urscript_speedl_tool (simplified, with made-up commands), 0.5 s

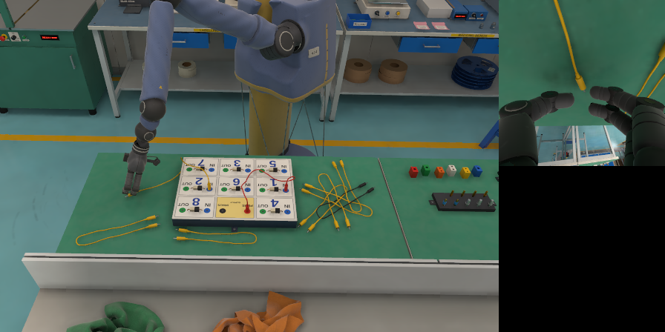R -456 1154 1093, -35 91 -23, 22 -16 -96, 23, tips 0 -23 159, 15 22 160, -15 22 160. Base. Camera 1194, 1 68 73, 100 -2 0

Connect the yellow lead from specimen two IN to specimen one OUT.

speedl(in_tool([0.010, -0.002, 0.012, -0.01, -0.01, -0.03]), a=5)
rq_move(216)
set_thumb([0.000, 0.000, 0.000])
set_index([0.000, 0.000, 0.000])
set_middle([0.000, 0.000, 0.000])
set_base([0.000, 0.000, 0.000])
